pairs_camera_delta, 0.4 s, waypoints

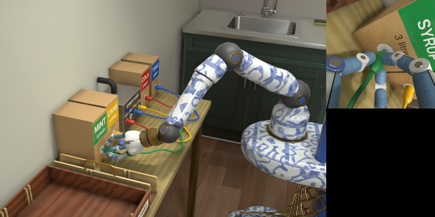R -194 149 1364, -85 28 44, 4 -81 59, 15, tips 0 -17 145, 10 5 145, -16 9 146. Camera 838, 2 -88 -47

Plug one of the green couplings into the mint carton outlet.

position x=-5 y=-2 z=+1 rotation rx=+0.0 ry=+0.0 rz=+0.0 grip=-15 thumb thumb_x=-1 thumb_y=+14 thumb_z=-7 index index_x=-9 index_y=-6 index_z=-5 middle middle_x=+15 middle_y=-12 middle_z=-9
